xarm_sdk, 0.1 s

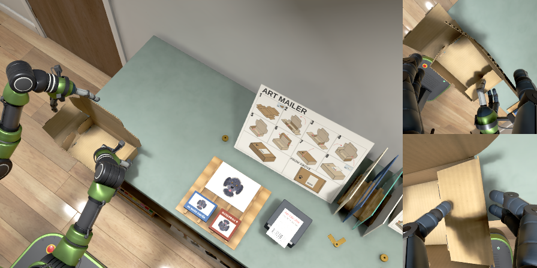R 588 -88 874, 44 11 -89, -8 -98 -16, 54, tips 0 -35 145, 12 35 146, -12 35 146. L 619 96 1051, 16 0 -99, 69 -72 11, 126, tips 0 74 145, 12 -74 146, -12 -74 147. Base. Camera 306 -663 2207, 36 26 -90, 58 -82 0
right.set_servo_cartesian([587.7, -87.5, 873.8, -169.5, -25.1, -9.0])
right.set_gripper_position(361)
right.move_thumb(0.0, -35.4, 145.3)
right.move_index(11.5, 35.2, 146.1)
right.move_middle(-11.5, 35.2, 146.4)
left.set_servo_cartesian([618.7, 95.9, 1051.1, 173.4, -6.5, 44.6])
left.set_gripper_position(850)
left.move_thumb(0.0, 74.5, 145.5)
left.move_index(11.5, -74.0, 146.4)
left.move_middle(-11.5, -74.3, 146.5)
base.move(0.0, 0.0, 0.0)

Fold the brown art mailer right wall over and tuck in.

right.set_servo_cartesian([587.9, -87.6, 873.1, -169.7, -25.0, -8.9])
right.set_gripper_position(364)
right.move_thumb(0.0, -36.3, 145.5)
right.move_index(11.5, 35.5, 146.2)
right.move_middle(-11.5, 34.9, 146.4)
left.set_servo_cartesian([617.4, 96.3, 1050.8, 173.5, -6.0, 44.4])
left.set_gripper_position(849)
left.move_thumb(0.0, 74.6, 146.0)
left.move_index(11.5, -74.5, 146.2)
left.move_middle(-11.5, -74.2, 146.6)
base.move(0.0, 0.1, 0.0)
